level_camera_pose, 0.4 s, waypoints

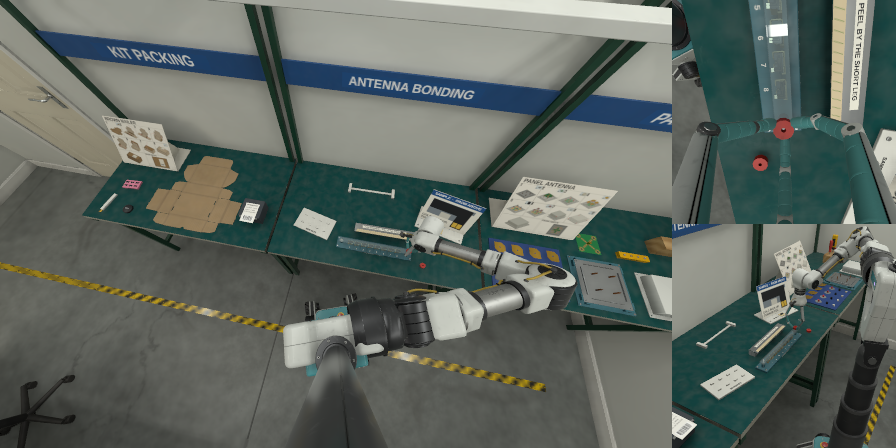R 368 1099 350, 0 100 0, 71 0 71, 20, tips 0 -17 198, 15 7 199, -13 9 199. Base. Camera 1159, -1 91 42, 100 1 0
R592775338500600500571500571020t500500500i500500500m500500500 B500500500

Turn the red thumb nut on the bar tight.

R592774338500600500585500552031t500530488i461482480m531473482
